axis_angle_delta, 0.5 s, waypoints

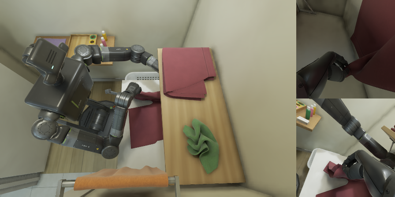R 362 127 173, -2 14 -99, 13 98 13, 0, tips 19 50 120, 22 60 126, 4 52 123, -13 51 122, -28 52 109. L 756 231 96, 54 38 -75, -57 82 0, 0, tips 17 -47 121, 23 -62 126, 4 -61 125, -12 -55 122, -28 -57 109. Base. Camera 529 -230 987, -7 38 -92, 97 23 3

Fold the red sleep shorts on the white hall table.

right position: 1.0 -1.3 4.9; rotation: 0.77 0.64 0.00 3.1; thumb: 0.1 2.4 -1.5; index: -0.2 -2.3 -1.0; middle: 0.0 -0.5 -0.3; ring: 0.0 0.0 0.0; little: 0.0 0.0 0.0
left position: 0.4 -1.0 0.8; rotation: 0.56 -0.83 0.07 3.5; thumb: 0.2 -2.5 -1.5; index: -0.3 2.2 -0.9; middle: 0.1 1.0 -0.4; ring: 0.0 0.0 0.0; little: 0.0 0.0 0.0
base: 0.0 0.0 0.0
